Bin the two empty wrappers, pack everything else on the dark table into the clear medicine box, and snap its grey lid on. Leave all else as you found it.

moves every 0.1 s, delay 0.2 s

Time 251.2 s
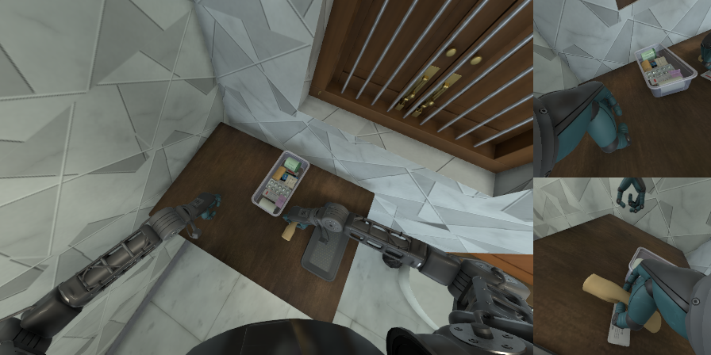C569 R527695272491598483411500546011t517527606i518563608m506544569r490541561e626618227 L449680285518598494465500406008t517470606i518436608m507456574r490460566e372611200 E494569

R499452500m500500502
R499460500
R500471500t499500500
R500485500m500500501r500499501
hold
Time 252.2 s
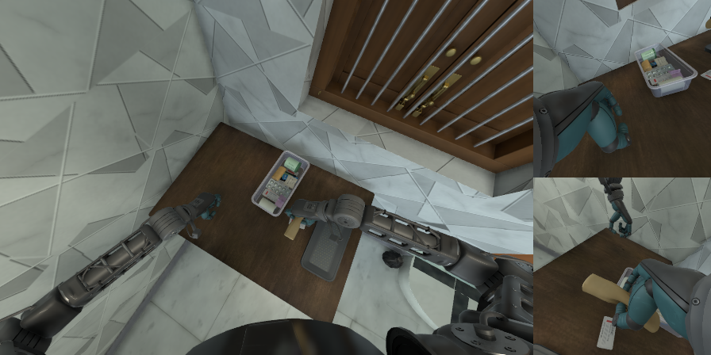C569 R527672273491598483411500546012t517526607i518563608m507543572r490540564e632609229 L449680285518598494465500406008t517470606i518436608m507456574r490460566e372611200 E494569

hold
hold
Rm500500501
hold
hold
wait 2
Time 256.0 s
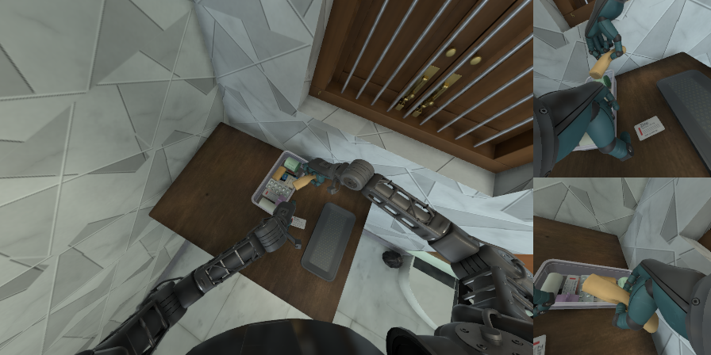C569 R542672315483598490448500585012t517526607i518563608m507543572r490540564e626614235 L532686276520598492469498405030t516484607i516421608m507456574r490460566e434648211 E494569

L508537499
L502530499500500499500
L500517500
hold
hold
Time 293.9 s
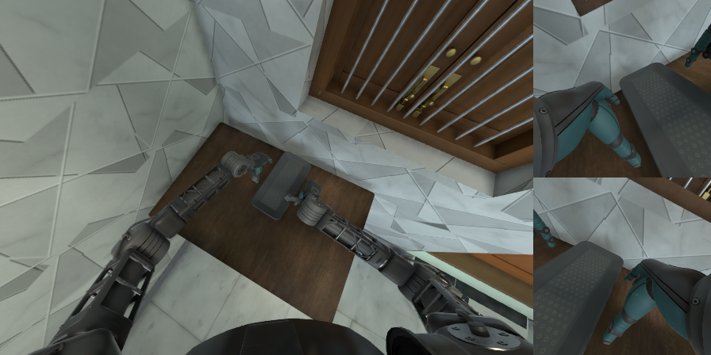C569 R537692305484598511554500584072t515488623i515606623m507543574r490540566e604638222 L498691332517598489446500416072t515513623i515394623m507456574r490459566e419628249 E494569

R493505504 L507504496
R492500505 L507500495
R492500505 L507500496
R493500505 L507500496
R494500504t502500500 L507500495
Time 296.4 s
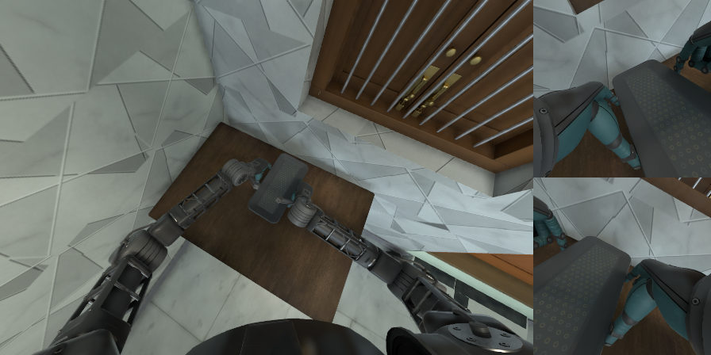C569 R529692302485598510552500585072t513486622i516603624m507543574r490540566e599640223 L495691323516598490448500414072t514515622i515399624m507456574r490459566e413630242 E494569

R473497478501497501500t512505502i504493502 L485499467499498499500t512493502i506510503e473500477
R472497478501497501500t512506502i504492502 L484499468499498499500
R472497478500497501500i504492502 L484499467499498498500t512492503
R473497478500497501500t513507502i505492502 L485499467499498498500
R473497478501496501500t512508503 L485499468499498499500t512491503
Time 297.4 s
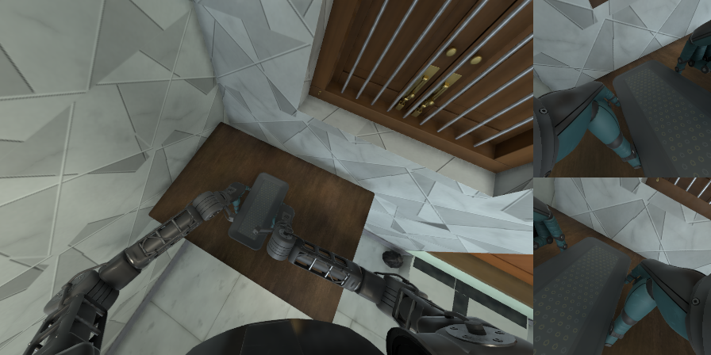C569 R509692279483598508544500590070t513487623i515601625m507543574r490540566e590644215 L473691297517598492457500410071t515514622i516400625m507456574r490459566e389627218 E494569

Rt513509503
hold
hold
Rt514510503i506491502 Li505509502
hold
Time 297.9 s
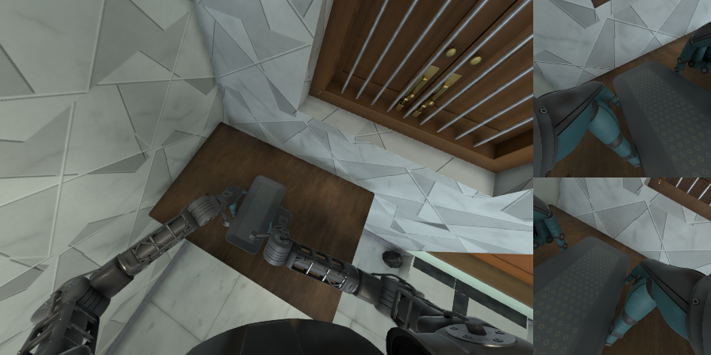C569 R507692277484598509543499590070t513487623i515600625m507543574r490540566e589645215 L471691295517598492457500410069t515512623i516400625m507456574r490459566e387626216 E494569

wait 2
Rt514509503
hold
Rt514510503
hold
Rt515510503
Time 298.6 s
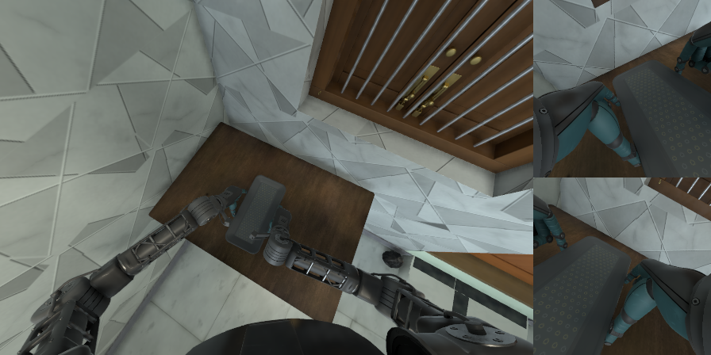C569 R507692277484598509543499590069t514488623i516600625m507543574r490540566e590645215 L471691295517598492457500410069t515512623i516400625m507456574r490459566e387626216 E494569

Lt513492502
Lt512492502
Lt512493502
Rt516510503
Lt512494501
R494500503 L509502495
R494503503 L509506495t512494501
R494506503i504491503 L509509495t511495501i504509502
R494506503 L508509495t511496500
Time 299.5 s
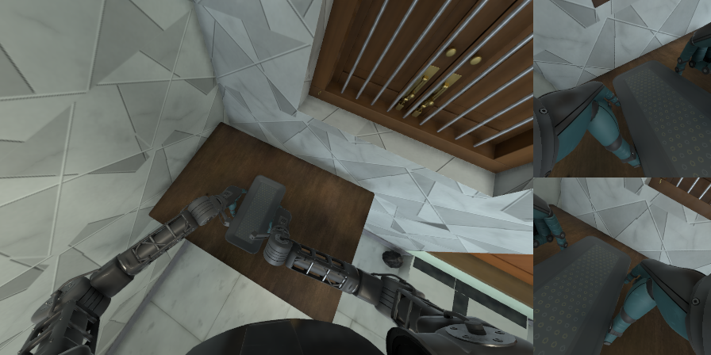C569 R507693277484598508543499590069t515487623i516600625m507543574r490540566e590645215 L471692295517598492458500409069t514513622i515400625m507456574r490459566e387626216 E494569

R497505501 L506507496t510496500
R501502499i504491502 L502504498t511497501
R505502497 L498502500t509497501
R509501497i502497500 L494501502t506496501i505508502
R509496497i502501500 L493496502
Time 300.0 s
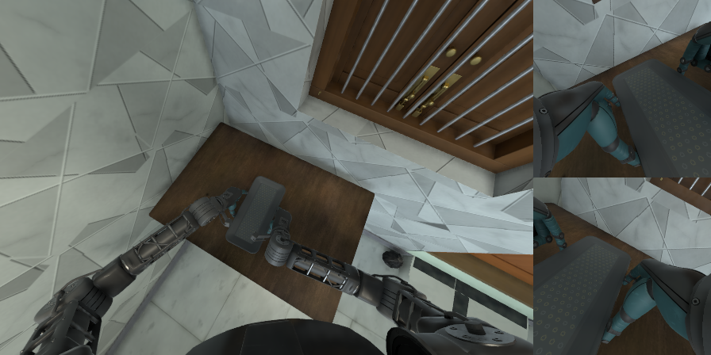C569 R509695276482598509542500591063t522490624i519592627m507543574r490540566e591644213 L470695295518598492457500410065t518511623i518405626m507456574r490459566e388627216 E494569

R508490498500501500500t506506501i497510498 L493490503t501498500
R504484498t503501499i496512497 L495483503t499502500i498494499
R503482499t492495499i496509497 L496480502t497504500i495488497
R509476501t487491498e510496503 L493471505t497504500i496488497
R519468503t487492498e519492504 L484462510t496502500i497493498
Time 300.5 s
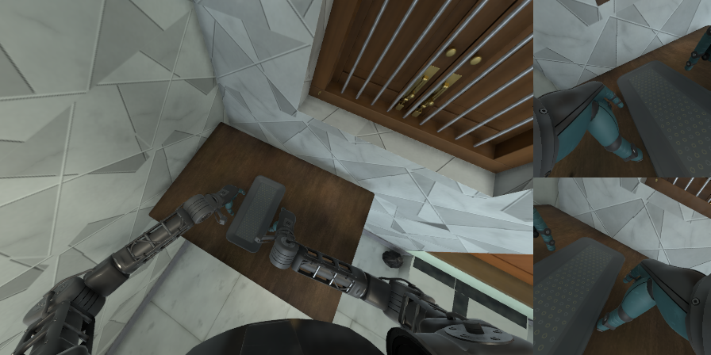C569 R512689275482598509543500590064t525494625i516603625m507543574r490540566e594643212 L468688296518598491457500410069t518512623i517399625m507456574r490459566e385624216 E494569

R529463505e527488503 L476455516
R533464505e530485502 L473455517
R529472504 L476463514
R521480503 L483474510
R512489501 L491486505
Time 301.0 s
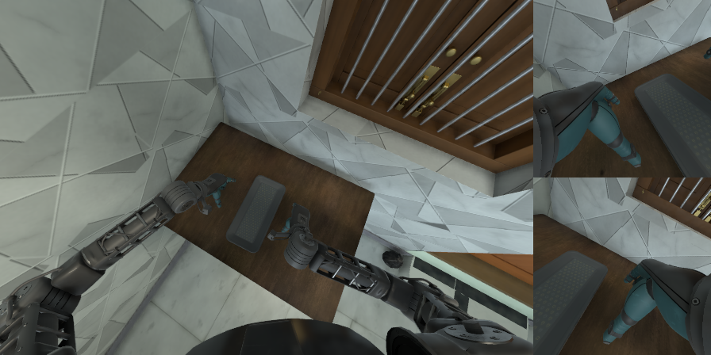C569 R524674277482598509543500590070t515488623i516603625m507543574r490540566e606637214 L457669303518598492457500410072t515513623i515395624m507456574r490459566e376613218 E494569

L496494502
hold
hold
hold
hold
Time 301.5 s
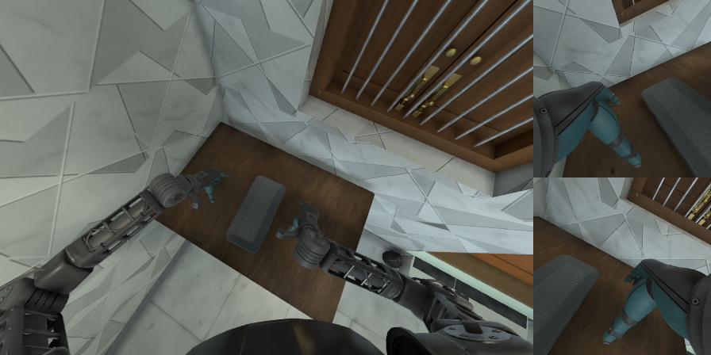C569 R527671277482598509543500590070t515488623i516603625m507543574r490540566e609636213 L455665304518598491457500410072t515513623i515395624m507456574r490459566e375610219 E494569

hold
hold
hold
hold
hold
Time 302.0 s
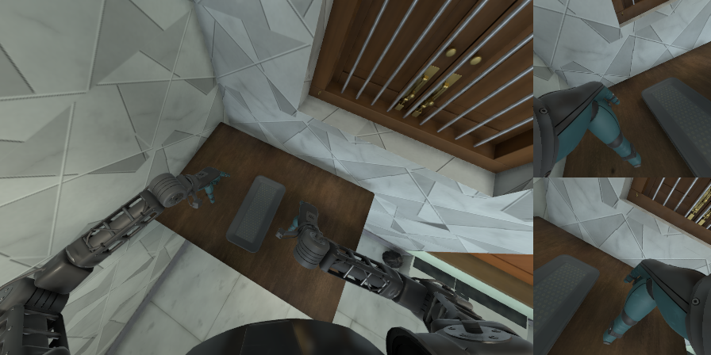C569 R527671277482598509543500590070t515488623i516603625m507543574r490540566e609636213 L455666304518598491457500410072t515513623i515395624m507456574r490459566e375611219 E494569

hold
hold
hold
hold
hold
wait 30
done
